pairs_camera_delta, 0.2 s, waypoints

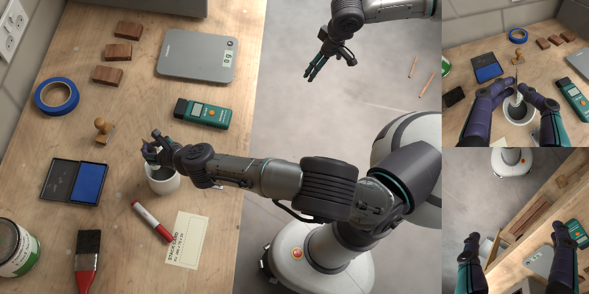R 242 -189 958, -4 44 90, -80 53 -29, 83, tips 0 -50 96, 8 49 97, -8 49 97. L -145 1 841, -66 -19 73, 63 -67 40, 3, tips 0 8 95, 8 -6 97, -8 -6 97. Camera 1848, 4 -44 -90

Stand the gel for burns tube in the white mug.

R: position x=+0 y=+0 z=+1 | L: position x=+2 y=+7 z=-5 rotation rx=+0.1 ry=-0.3 rz=+1.8 grip=-3 thumb thumb_x=+0 thumb_y=-15 thumb_z=-9 index index_x=+0 index_y=+12 index_z=-6 middle middle_x=+0 middle_y=+13 middle_z=-7
